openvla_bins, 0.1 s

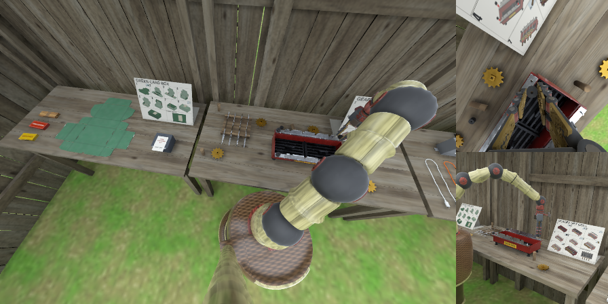R 687 -100 915, 0 47 88, 44 79 -42, 25. Base. Camera 923, 0 -47 -88

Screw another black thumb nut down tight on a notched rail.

131 127 131 128 128 128 0 128 128 128
